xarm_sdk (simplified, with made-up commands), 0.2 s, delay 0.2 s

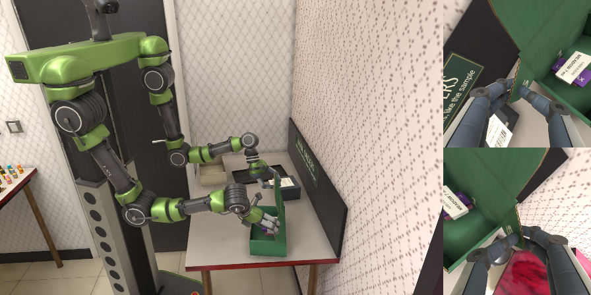R 643 -19 1036, 70 29 -65, 70 -45 56, 0, tips 0 -5 143, 12 9 145, -12 10 146. L 591 261 1034, 76 -1 -65, -49 -67 -56, 0, tips 0 8 143, 12 -5 145, -12 -8 146. Base. Camera 809 -844 1797, -35 82 -45, 93 36 -6
right.set_servo_cartesian([642.9, -19.2, 1036.1, 139.5, -31.1, 81.4])
right.set_gripper_position(0)
right.move_thumb(0.0, -5.5, 142.6)
right.move_index(11.5, 9.0, 145.0)
right.move_middle(-11.5, 10.1, 146.1)
left.set_servo_cartesian([590.6, 261.2, 1034.0, -139.5, -30.8, -59.6])
left.set_gripper_position(0)
left.move_thumb(0.0, 8.2, 142.6)
left.move_index(11.5, -5.4, 145.3)
left.move_middle(-11.5, -8.3, 146.0)
base.move(0.0, 0.0, 0.0)

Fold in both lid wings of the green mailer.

right.set_servo_cartesian([616.7, -13.2, 1030.3, 151.2, -45.2, 57.6])
right.move_thumb(0.0, 6.8, 136.6)
right.move_index(11.5, -2.2, 140.0)
right.move_middle(-11.5, -8.0, 137.1)
left.set_servo_cartesian([568.5, 245.5, 1027.9, -150.7, -45.1, -36.2])
left.move_thumb(0.0, -4.6, 136.6)
left.move_index(11.5, 7.3, 138.9)
left.move_middle(-11.5, 8.1, 137.9)
base.move(-0.2, -0.1, 0.0)
